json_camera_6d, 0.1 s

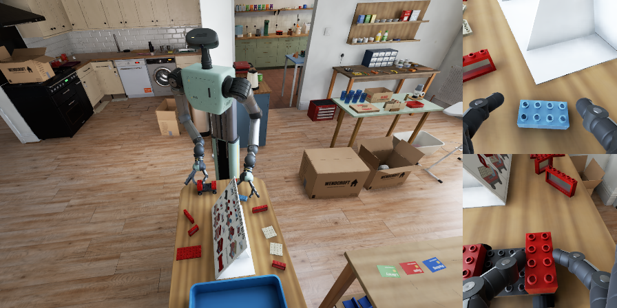R -216 194 1418, 6 95 -31, -100 4 -6, 25, tips 0 -22 144, 23 89 140, 0 20 146, -23 89 140. L 76 259 1359, -22 93 -29, -95 -14 29, 82, tips 0 51 145, 23 -100 132, 0 -49 147, -23 -98 133. Base. Camera 1883, -3 -79 -61
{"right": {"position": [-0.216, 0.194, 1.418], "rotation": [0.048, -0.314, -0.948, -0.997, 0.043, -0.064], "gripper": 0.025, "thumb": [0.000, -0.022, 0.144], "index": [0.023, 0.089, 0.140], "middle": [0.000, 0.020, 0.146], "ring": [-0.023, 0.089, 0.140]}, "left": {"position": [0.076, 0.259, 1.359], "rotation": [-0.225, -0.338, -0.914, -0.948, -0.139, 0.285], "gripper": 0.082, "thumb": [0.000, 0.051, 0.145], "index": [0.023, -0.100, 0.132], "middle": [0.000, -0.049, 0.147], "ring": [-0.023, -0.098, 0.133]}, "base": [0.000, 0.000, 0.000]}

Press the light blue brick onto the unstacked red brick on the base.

{"right": {"position": [-0.217, 0.194, 1.419], "rotation": [0.048, -0.311, -0.949, -0.997, 0.043, -0.064], "gripper": 0.010, "thumb": [0.000, -0.009, 0.139], "index": [0.023, 0.090, 0.140], "middle": [0.000, 0.000, 0.137], "ring": [-0.023, 0.090, 0.140]}, "left": {"position": [0.074, 0.267, 1.367], "rotation": [-0.226, -0.337, -0.914, -0.948, -0.138, 0.286], "gripper": 0.078, "thumb": [0.000, 0.047, 0.145], "index": [0.023, -0.103, 0.128], "middle": [0.000, -0.046, 0.147], "ring": [-0.023, -0.102, 0.129]}, "base": [0.000, 0.000, 0.000]}
